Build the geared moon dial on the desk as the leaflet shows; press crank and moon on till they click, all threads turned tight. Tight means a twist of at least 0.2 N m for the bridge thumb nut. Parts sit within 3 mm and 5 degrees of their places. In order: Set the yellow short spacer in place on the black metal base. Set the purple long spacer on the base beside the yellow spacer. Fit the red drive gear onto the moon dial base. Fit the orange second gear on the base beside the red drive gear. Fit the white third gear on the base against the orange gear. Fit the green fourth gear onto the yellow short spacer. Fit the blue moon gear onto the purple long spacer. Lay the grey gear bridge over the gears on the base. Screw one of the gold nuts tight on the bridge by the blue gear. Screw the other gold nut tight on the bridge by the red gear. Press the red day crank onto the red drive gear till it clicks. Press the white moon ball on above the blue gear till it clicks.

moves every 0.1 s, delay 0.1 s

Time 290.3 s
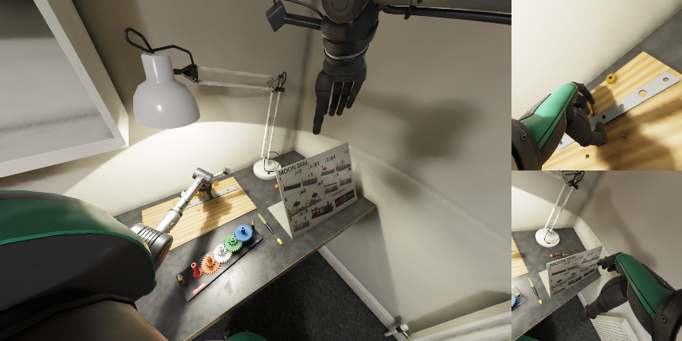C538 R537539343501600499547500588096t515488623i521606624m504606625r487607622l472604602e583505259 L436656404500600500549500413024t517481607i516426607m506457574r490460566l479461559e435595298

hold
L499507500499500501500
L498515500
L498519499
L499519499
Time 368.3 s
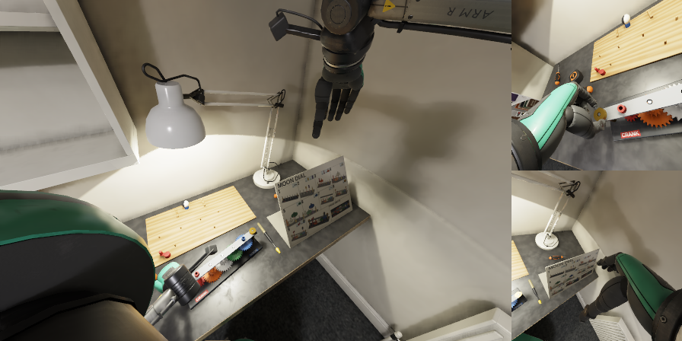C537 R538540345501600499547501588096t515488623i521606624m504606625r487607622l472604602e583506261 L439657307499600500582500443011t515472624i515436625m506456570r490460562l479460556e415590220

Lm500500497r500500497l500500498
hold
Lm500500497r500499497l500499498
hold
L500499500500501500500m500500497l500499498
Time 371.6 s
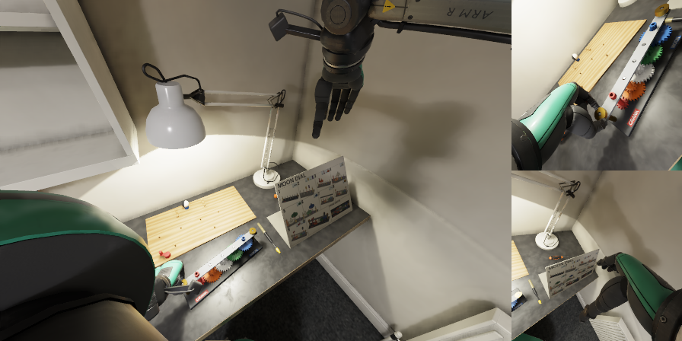C537 R538540345501600499547501588096t515488623i521606624m504606625r487607622l472604602e583506261 L439657307499600500517500401011t518472624i515437625m507455563r490457556l478458551e395569223

L500499500500507500500e509501487
hold
Lt495468486
hold
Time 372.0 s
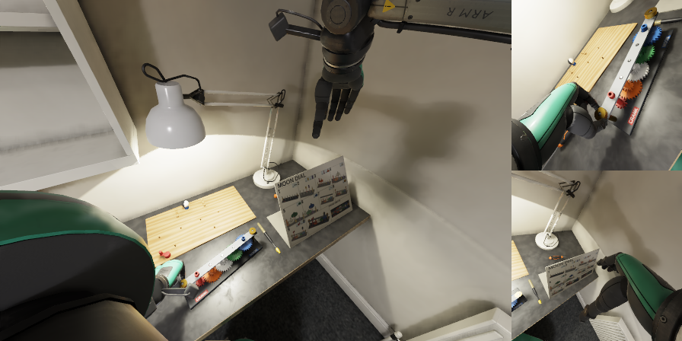C537 R538540345501600499547501588096t515488623i521606624m504606625r487607622l472604602e583506261 L439657307499600500510500400011t518472624i515437625m507455563r490457556l478458551e399571218

hold
Lt496483495i503519494
Lt501500500i500501500
Lt500501500i500499500
Lt500501500i500499500
Lt499502500i500499500
Lt499502500i500498500
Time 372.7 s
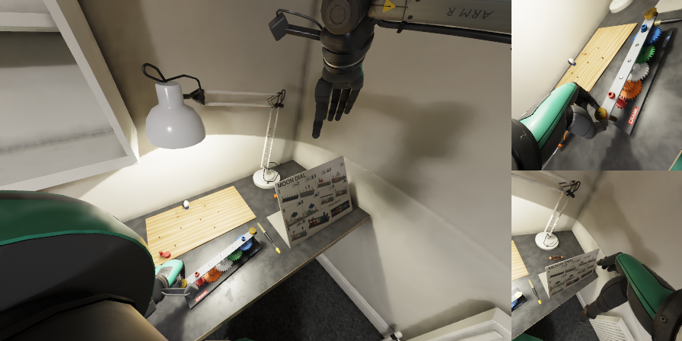C537 R538540345501600499547501588096t515488623i521606624m504606625r487607622l472604602e583506261 L439657307499600500510500400014t519474624i515434626m507455563r490457556l478458551e398570218

Lt498508500i500491499m500502503r500500503l500501503
Lt497506500i500492499m500501504r500501503
Lt497503500i500495500m500502507r500502507l501502506
Lm500500506r500501504l500501504
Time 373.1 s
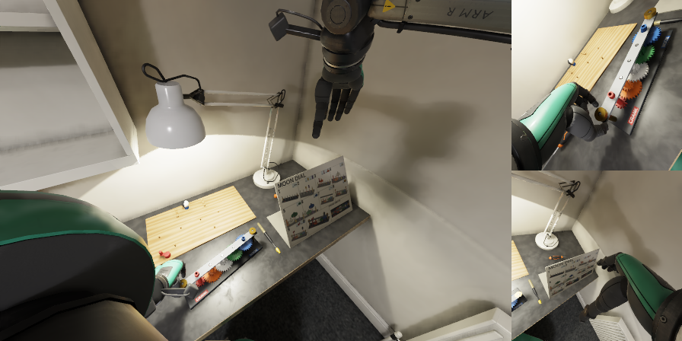C537 R538540345501600499547501588096t515488623i521606624m504606625r487607622l472604602e583506261 L439657307499600500509500400024t516481624i515426625m507456566r490458559l478459553e398570218

Lm500500506r500500504l500500503
Lr500500502l500500502
Lr500500502
Lm500500501r500500502
Ll501500501
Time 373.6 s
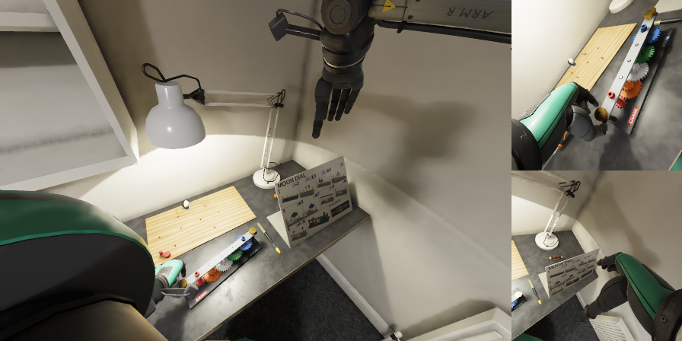C537 R538540345501600499547501588096t515488623i521606624m504606625r487607622l472604602e583506261 L439657307499600500509500400024t515480624i515426626m507457573r490459564l478460558e398570218

Lr500501501
L501499499500500499500r500501501
Ll500501501
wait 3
L501500500500488500500
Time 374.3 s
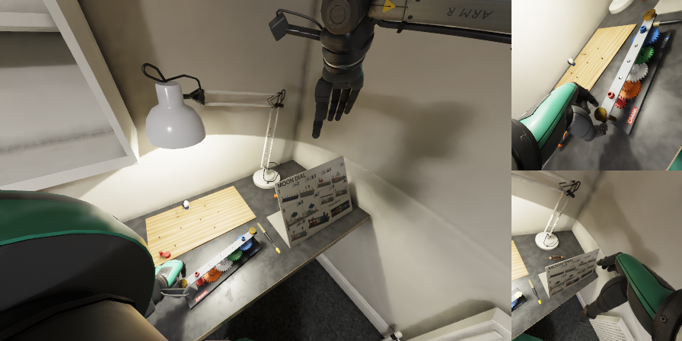C537 R538540345501600499547501588096t515488623i521606624m504606625r487607622l472604602e583506261 L439657306500600500509500400024t515480624i515426626m507457574r490460566l478461560e398570218

L502501500500476500500
L503501500500469500500e540532484
L503500499499468501500e525526499
L502500500499468501500e511523512
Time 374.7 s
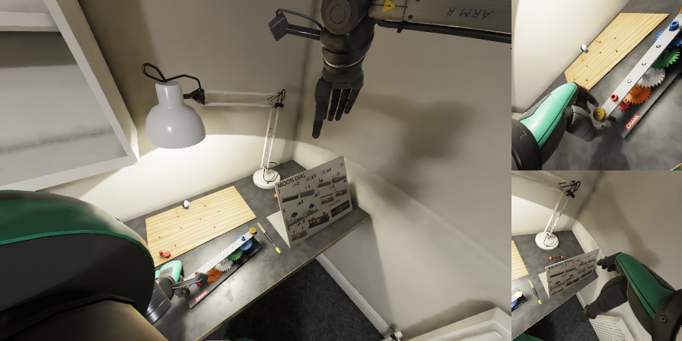C537 R538540345501600499547501588096t515488623i521606624m504606625r487607622l472604602e583506261 L439657307501600500541500409024t515480624i515426626m507457574r490460566l478461560e409578213

L500500501500469501500e504520519
L500501501500469501500e507522519
L500499500500471500500e508521519
L501499500499481500500
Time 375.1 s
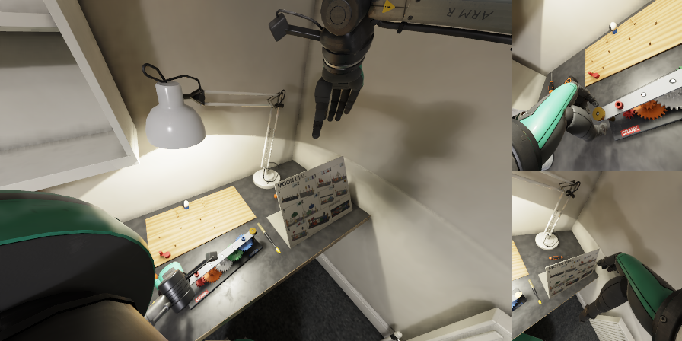C537 R538540345501600499547501588096t515488623i521606624m504606625r487607622l472604602e583506261 L440657306500600500577500436024t515480624i515426626m507457574r490460566l478461560e413587218

Le501506507
hold
hold
hold
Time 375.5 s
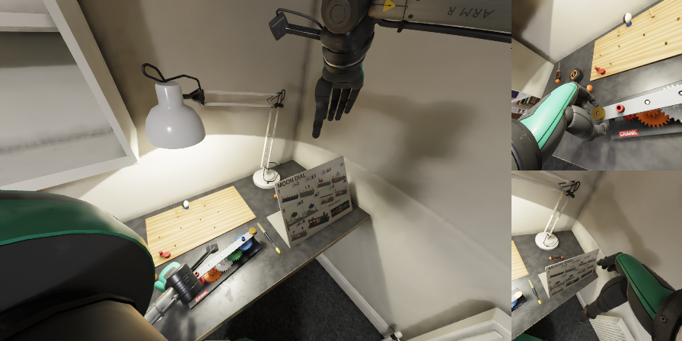C537 R538540345501600499547501588096t515488623i521606624m504606625r487607622l472604602e583506261 L439657307500600500584500445024t515480624i515426626m507457574r490460566l478461560e414591222

hold
L498499500
L496499500501500500500
hold
hold
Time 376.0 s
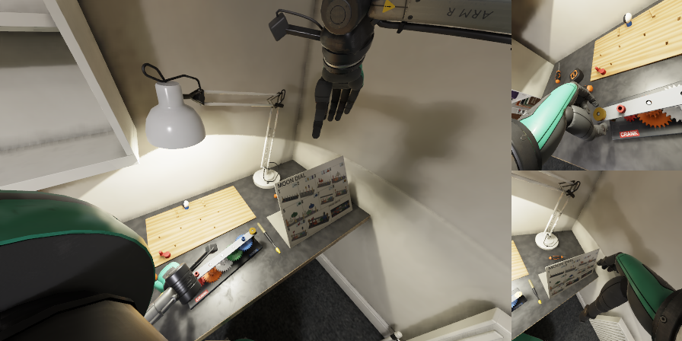C537 R538540345501600499547501588096t515488623i521606624m504606625r487607622l472604602e583506261 L439657307500600500583500445024t515480624i515426626m507457574r490460566l478461560e414590222

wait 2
L500500499
L500501499499500501500t500497500i500504500
Lt500495500i500506500
L500500500i500506500
